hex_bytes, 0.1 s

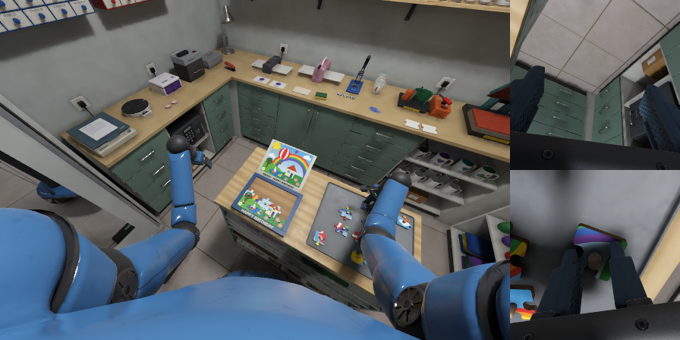R 573 794 366, 0 100 0, 4 0 100, 30. L -270 654 515, 4 94 34, -99 0 12, 94. Base. Camera 822, 0 81 59, 100 0 0

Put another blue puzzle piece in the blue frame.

800800800800800800FFF800800800800800800000800800800
